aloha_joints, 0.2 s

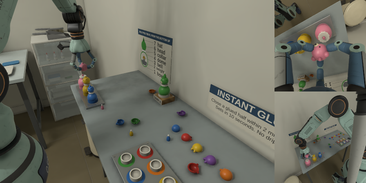R joints -53 26 103 -11 47 25, 283 387 917, 0 -1 -100, 83 56 -1, 32, tips 0 -24 131, 21 12 132, -21 12 131. Torso joints 239. Base. Camera 145 -501 1239, 38 79 -47, 89 -45 -4
[-0.918, 0.447, 1.791, -0.189, 0.824, 0.442, 0.23, 0.000, -0.024, 0.131, 0.021, 0.012, 0.132, -0.021, 0.012, 0.131, 0.239, 0.000, 0.000, 0.000]

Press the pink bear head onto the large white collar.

[-0.942, 0.477, 1.774, -0.186, 0.807, 0.462, 0.12, 0.000, -0.015, 0.126, 0.007, 0.003, 0.123, -0.007, 0.004, 0.123, 0.239, 0.000, 0.000, 0.000]
